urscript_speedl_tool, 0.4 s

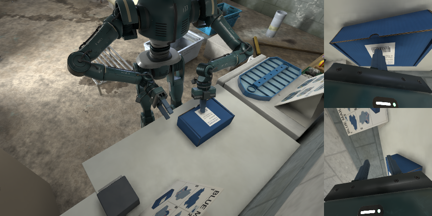R 58 649 507, 54 28 -79, -17 96 22, 50. L 240 709 587, 9 90 -42, 98 -1 19, 0. Base. Camera 802, 3 77 64, 100 -4 0

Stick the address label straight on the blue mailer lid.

speedl(in_tool([0.000, 0.000, 0.000, 0.00, 0.00, 0.00]), a=5) # right
rq_move(139) # right
speedl(in_tool([-0.028, 0.046, -0.108, 0.00, 0.00, 0.00]), a=5) # left
rq_move(162) # left
set_base([0.000, 0.000, 0.000])
